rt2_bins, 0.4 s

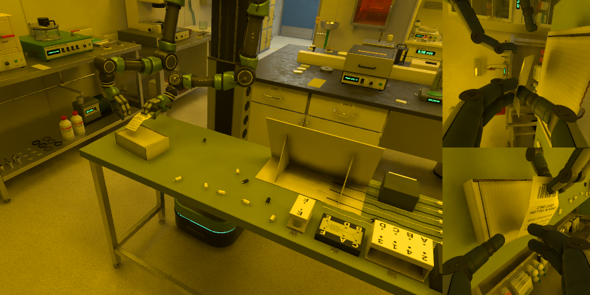R 518 -201 994, 5 64 -77, 7 77 64, 30, tips 0 -24 146, 12 23 147, -12 23 146. L 457 -122 1000, 99 -8 -14, -14 1 -99, 0, tips 0 7 145, 12 -5 146, -12 -7 146. Base. Camera 1369 829 1608, -74 -43 -52, -52 85 4

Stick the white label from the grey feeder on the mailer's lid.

0 128 128 128 128 128 128 193 128 128 128 128 128 128 128 128 128 132 130 119 128 128 128 254 128 128 128 128 128 128 128 128 128 128 128 128
